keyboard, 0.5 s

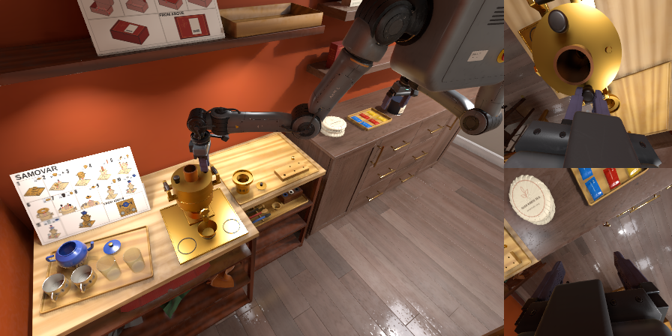R 732 623 1184, -4 99 15, 98 0 21, 94. L -168 688 767, 1 100 1, 3 -1 100, 22. Base. Camera 1732, 2 67 74, 100 -3 0

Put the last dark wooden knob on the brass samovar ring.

L> f4 e4 x9
